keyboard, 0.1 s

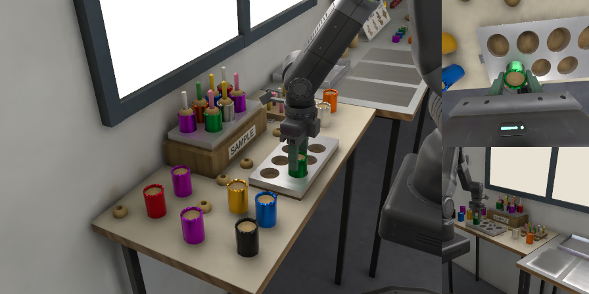R 149 544 853, 0 100 0, 52 0 85, 46. Base. Camera 607, -3 50 86, 100 7 0

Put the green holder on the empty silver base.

> z13
